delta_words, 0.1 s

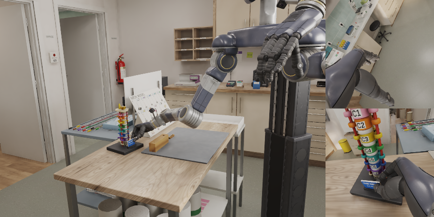R -187 507 1419, -50 69 -53, -76 -6 65, 0, tips 16 40 124, 16 54 125, 7 45 63, -10 43 56, -22 42 51. L 259 66 577, 0 100 0, 92 0 40, 96, tips 15 12 123, 21 -106 124, 4 -106 125, -13 -107 122, -28 -104 102. Base. Camera 565, -1 23 97, 100 4 0

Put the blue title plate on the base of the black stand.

R down 3 away 1 tipnear 1 tipleft 1t500514495i503485494m500500500r500500500l500500500 L right 0 B500500500
